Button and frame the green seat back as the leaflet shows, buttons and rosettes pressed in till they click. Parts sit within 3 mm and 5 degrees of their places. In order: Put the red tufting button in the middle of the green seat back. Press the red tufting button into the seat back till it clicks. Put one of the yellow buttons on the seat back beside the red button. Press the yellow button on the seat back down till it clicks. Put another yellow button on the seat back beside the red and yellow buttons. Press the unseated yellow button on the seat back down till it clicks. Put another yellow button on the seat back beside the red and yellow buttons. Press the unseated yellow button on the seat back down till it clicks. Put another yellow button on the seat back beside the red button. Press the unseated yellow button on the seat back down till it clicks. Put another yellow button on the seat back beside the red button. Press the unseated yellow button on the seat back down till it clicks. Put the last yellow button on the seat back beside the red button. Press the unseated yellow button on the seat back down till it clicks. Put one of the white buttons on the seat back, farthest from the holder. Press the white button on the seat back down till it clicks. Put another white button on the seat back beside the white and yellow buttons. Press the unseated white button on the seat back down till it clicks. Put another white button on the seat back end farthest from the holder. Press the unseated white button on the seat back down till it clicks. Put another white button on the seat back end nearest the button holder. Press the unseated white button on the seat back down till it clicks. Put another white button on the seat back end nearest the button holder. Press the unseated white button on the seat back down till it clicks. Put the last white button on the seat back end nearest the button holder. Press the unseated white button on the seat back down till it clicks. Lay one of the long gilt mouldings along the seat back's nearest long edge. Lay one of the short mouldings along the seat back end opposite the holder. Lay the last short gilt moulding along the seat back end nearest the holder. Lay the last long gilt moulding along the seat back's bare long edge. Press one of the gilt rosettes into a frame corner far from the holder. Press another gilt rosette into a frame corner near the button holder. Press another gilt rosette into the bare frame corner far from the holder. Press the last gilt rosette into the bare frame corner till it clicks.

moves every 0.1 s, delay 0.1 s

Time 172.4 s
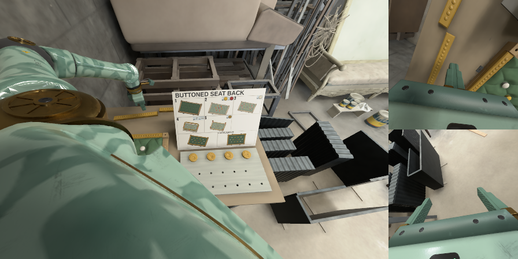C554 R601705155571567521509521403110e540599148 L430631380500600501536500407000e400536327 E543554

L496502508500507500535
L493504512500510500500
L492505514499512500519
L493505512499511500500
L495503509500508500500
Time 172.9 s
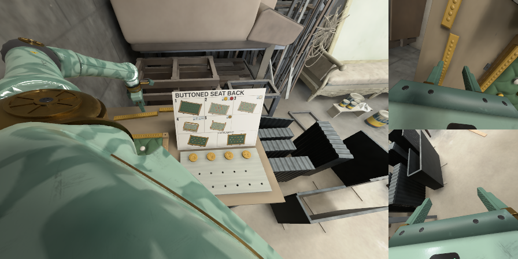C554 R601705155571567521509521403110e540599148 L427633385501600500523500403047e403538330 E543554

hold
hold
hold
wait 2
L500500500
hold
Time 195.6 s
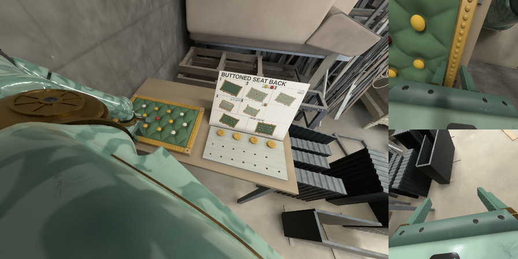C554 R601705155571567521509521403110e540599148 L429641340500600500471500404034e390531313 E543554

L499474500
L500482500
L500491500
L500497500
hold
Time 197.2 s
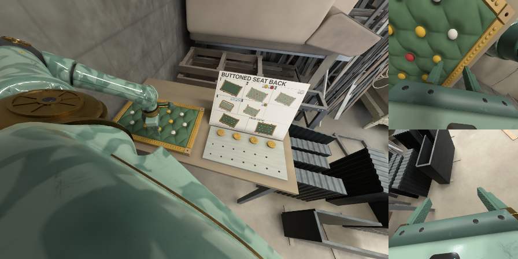C554 R601705155571567521509521403110e540599148 L458631343500600500513499401060e398535325 E543554

L545501504500481500500
L544501504500482500500
L544501504500482500500e537509524
L544502505501481500500
L546501505501481499503
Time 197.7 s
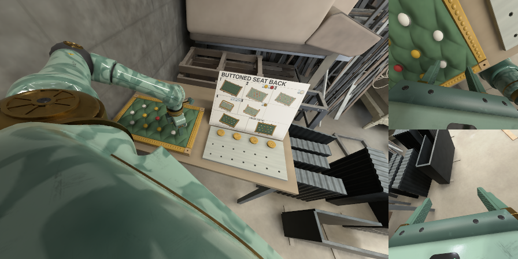C554 R601705155571567521509521403110e540599148 L486632346500600500550500413060e421544342 E543554

L545502504500482499500
L545501504500482499500
L543501504500482500500
L542501504500482500500
L542501504500482499500
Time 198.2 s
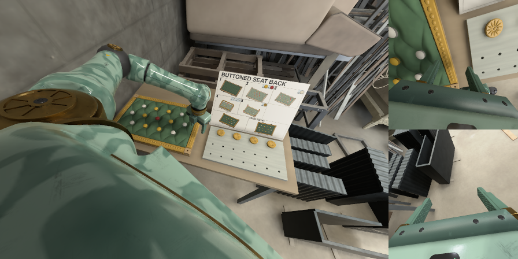C554 R601705155571567521509521403110e540599148 L508633348500600500574500433063e440548348 E543554

L543501504500482499500
L544501504500482500500
L543502504501482500500
L537505504501484499500
L530508503500487499500
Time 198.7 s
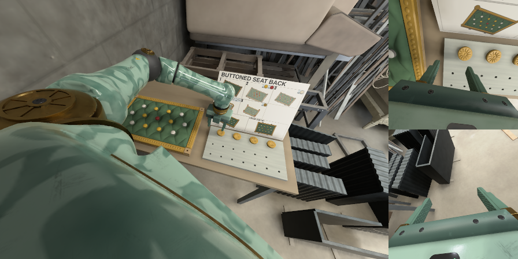C554 R601705155571567521509521403110e539599148 L531635350500600500593500462063e462551349 E543554

L518515502500492499500
L507518501
L501512500
hold
hold
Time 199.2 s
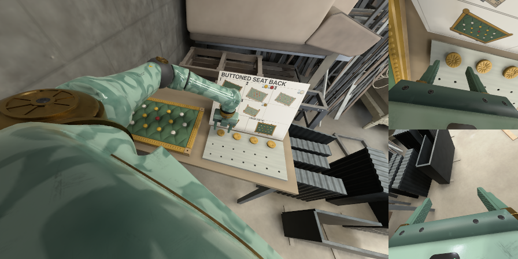C554 R601705155571567521509521403110e540599148 L538641350500600499596499472063e472556346 E543554

hold
hold
hold
L500500500
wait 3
L501509502500500501500
L501518503e510507496
L501519502
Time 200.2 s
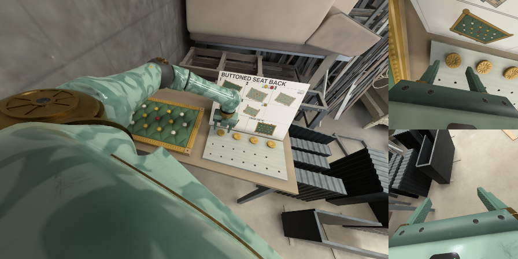C554 R601705155571567521509521403110e540599148 L538643351500600500596500472063e473557346 E543554

L500515501
L500508500
hold
L500500499
L500500499500500500460
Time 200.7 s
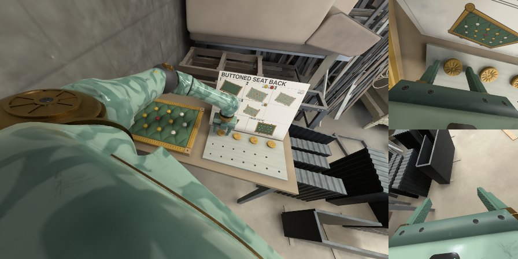C554 R601705155571567521509521403110e540599148 L539649351500600500596500471063e475560344 E543554

L500500500500500500460
L500500500500500500460
L500500500500500500490
L500498500500500500490
L500487500500500500490
L498473500
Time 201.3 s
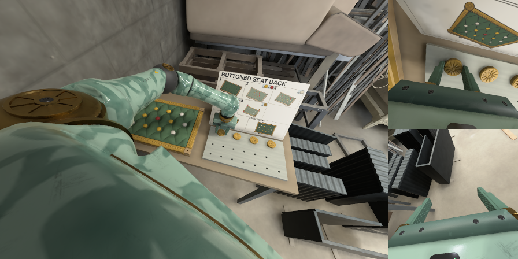C554 R601705155571567521509521403110e540599148 L539649351500600500596500471042e475560344 E543554

L491461500
L480457500
L464468501
L451484502
L444494502
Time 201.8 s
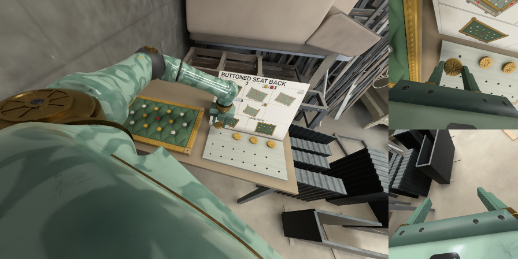C554 R601705155571567521509521403110e539599148 L530631352500600500596500471042e462549350 E543554

L443498503
L443500502
L442501502
L442501502
L443500502
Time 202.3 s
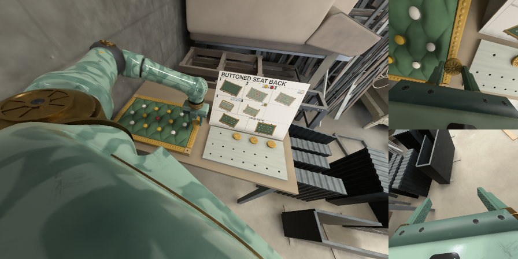C554 R601705155571567522509521403110e540599148 L499630353500600500596500471042e433545347 E543554

L443499502
L444500502
L444500502
L443500502
L444500502
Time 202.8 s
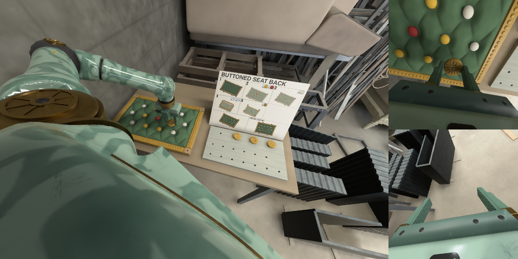C554 R601705155571567522509521403110e540599148 L468630355500600500596500471043e408540334 E543554

L444500502
L444500502e472489470
L444500502e476491469
L444499503
L443499502
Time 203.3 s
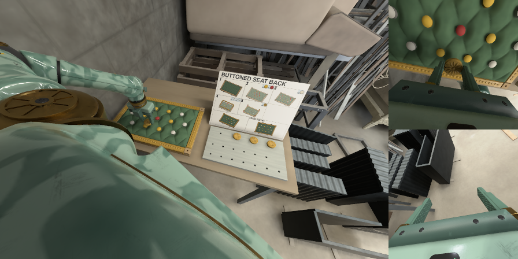C554 R601705155571567521509521403110e540599148 L438630356500600500596500471043e392533317 E543554

L444500502
L444500502e489495478
L444500503e491498481
L444500502e493502485
L445499502e494503486
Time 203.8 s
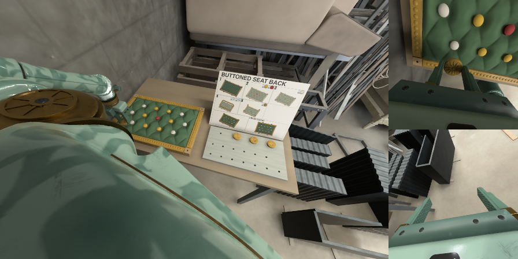C554 R601705155571567521509521403110e540599148 L407630358500600500596500472043e385530305 E543554

L448499502500500500500e496504490
L459500502e498505495
L471500501e499504498
L486499501e499503498
L496499500e500500500
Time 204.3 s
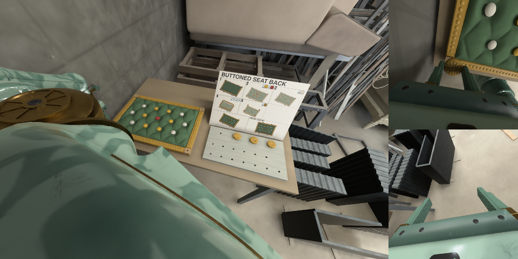C554 R601705155571567521509521403110e540599148 L382630359501600500596499472043e384532300 E543554

Le500500500
hold
hold
hold
hold
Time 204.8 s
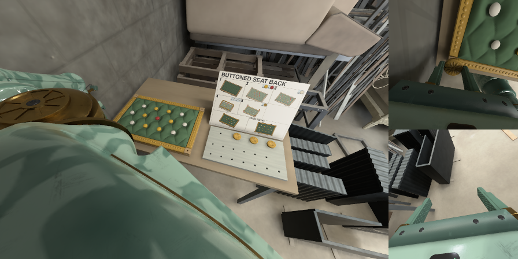C554 R601705155571567521509521403110e540599148 L381630359500600500596500472043e383532300 E543554

L499510497
L498520493
L498522492
L498518493
L499510495
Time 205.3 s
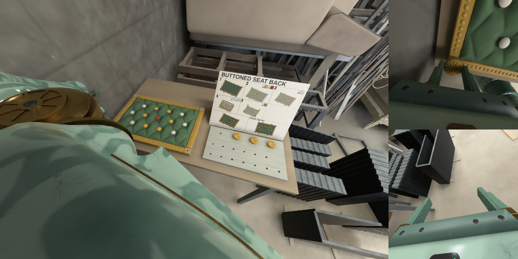C554 R601705155571567521509521403110e540599148 L380638356500600500596500472043e384535301 E543554

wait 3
L500500500
hold
hold
L500503500
L500507500
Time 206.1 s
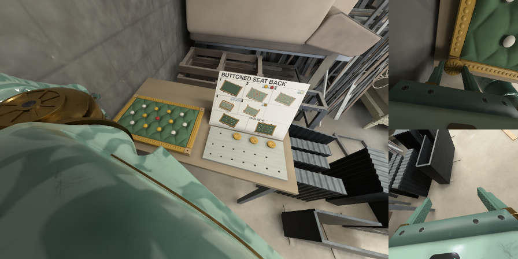C554 R601705155571567521509521403110e540599148 L380640355500600500596500472043e384536302 E543554

L500508501
L500509500
L500510499
L500509500
L501510499
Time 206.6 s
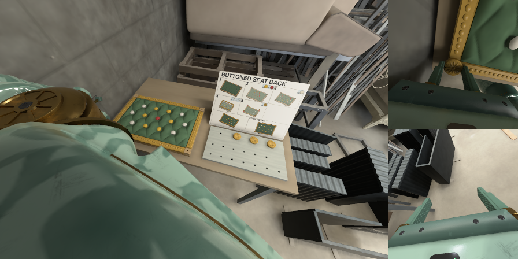C554 R601705155571567521509521403110e540599148 L380644355500600500596500472043e385538304 E543554

L501513499500500500500
L501513499
hold
hold
L500503499
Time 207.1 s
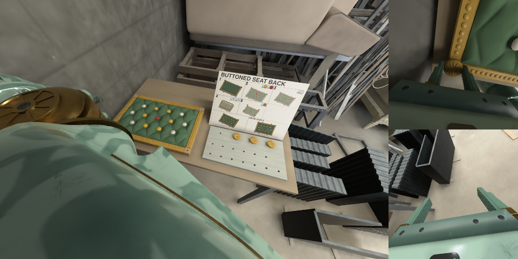C554 R600706155571567522509522403110e539600149 L379645356500600501596501472043e385539306 E543554

L500498500499500499512
L500497500
L500497500500500500500
hold
L501498500
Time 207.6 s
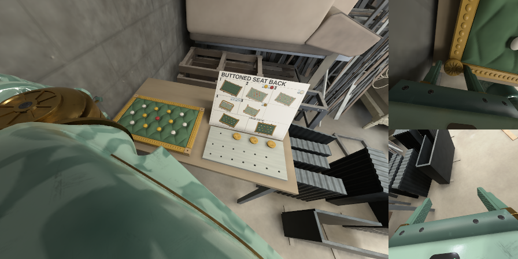C554 R601705155571567521509521403110e540599148 L379645356500600500596500471054e385538305 E543554

L501488500
L504477499500500500503
L520476498e495487488
L539482498500500500505
L551490499
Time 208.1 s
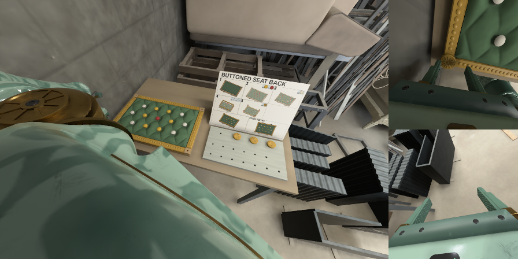C554 R601705155571567522509521403110e540600148 L386636355500600500596500471063e384534301 E543554

L554497498
L556500497
L555500497e507502515
L555500497e508506517
L555500497e511507521
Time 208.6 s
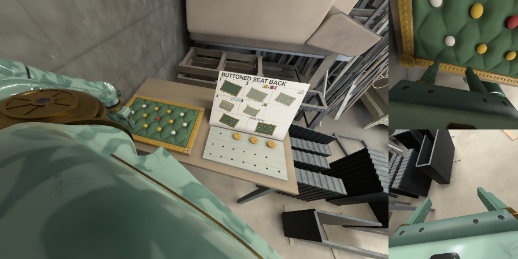C554 R601705155571567521509521403110e540599148 L415634353499600500596501471062e386530307 E543554

L555500497
L556500497
L555499497
L555500497
L555500497
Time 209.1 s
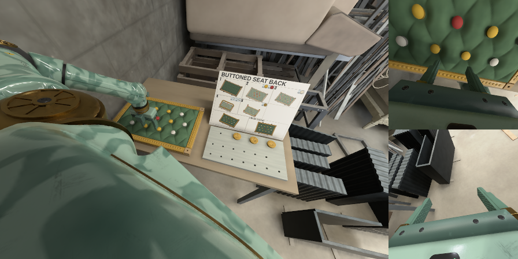C554 R601705155571567521509521403110e540599148 L446634351500600500596500471062e395534321 E543554

L555500497
L556500497
L555500497e538510529
L554500497
L555499498
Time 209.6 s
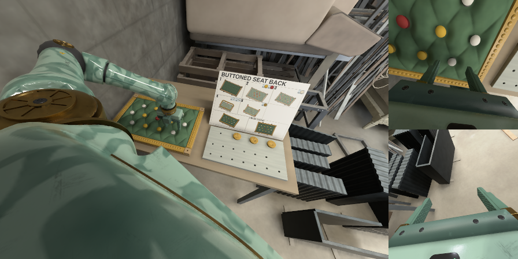C554 R601705155571567521509521403110e539599148 L476634350500600500596500471062e413541337 E543554

L555499497
L555499497
L555500496
L555500497
L555499497
